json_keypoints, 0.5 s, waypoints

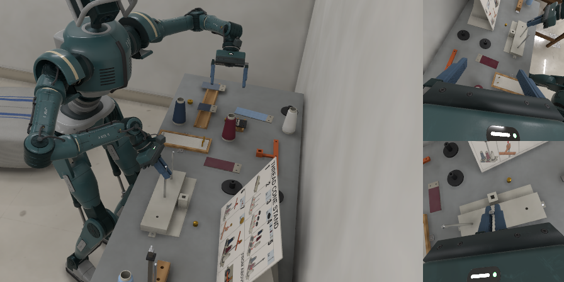R 470 -163 135, 61 18 -77, 29 -96 0, 7. L 449 254 295, 36 -63 -69, -87 -49 0, 110. Base. Camera 1197 -1261 1283, -37 71 -60, 85 52 9
{"right": {"points": [397.7, -184.5, 228.0, 466.6, -149.5, 135.1, 474.4, -175.7, 135.1]}, "left": {"points": [406.3, 329.3, 377.8, 392.6, 221.7, 294.9, 505.9, 285.4, 295.5]}, "base": [0.0, 0.0, 0.000]}

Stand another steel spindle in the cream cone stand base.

{"right": {"points": [397.8, -184.5, 214.6, 467.7, -153.0, 121.7, 473.4, -172.1, 121.7]}, "left": {"points": [406.1, 328.9, 378.0, 392.4, 221.4, 295.1, 505.7, 285.1, 295.7]}, "base": [0.1, 0.3, 0.000]}
